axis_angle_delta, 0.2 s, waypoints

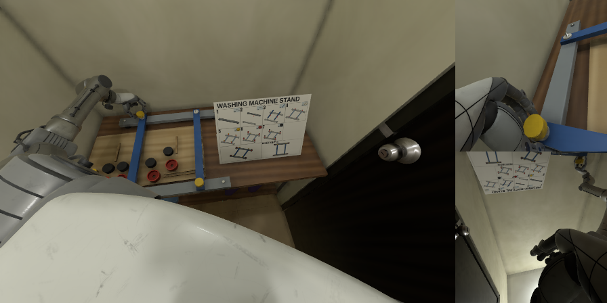R 80 -290 192, 44 -35 82, 52 85 9, 104, tips 9 -10 133, 25 112 135, 7 113 135, -11 113 131. L 521 714 83, 0 -2 -100, -96 29 -1, 39, tips 14 -24 134, 26 -79 136, 7 -78 136, -11 -45 64. Base. Camera 115 29 718, 49 20 -85, 38 -93 0

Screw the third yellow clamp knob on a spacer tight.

right position: -0.1 0.0 0.0; rotation: 0.00 -0.99 0.11 0.1; thumb: 0.0 0.0 0.0; index: 0.0 0.0 0.0; middle: 0.0 0.0 0.0; ring: 0.0 0.0 0.0
left position: -0.1 -0.3 0.0; rotation: 0.01 -0.02 1.00 26.0; gripper: 3.9; thumb: 0.1 0.0 0.0; index: 0.0 0.1 0.0; middle: 0.0 0.0 0.0; ring: 0.0 0.1 0.6
base: 0.0 0.0 0.0
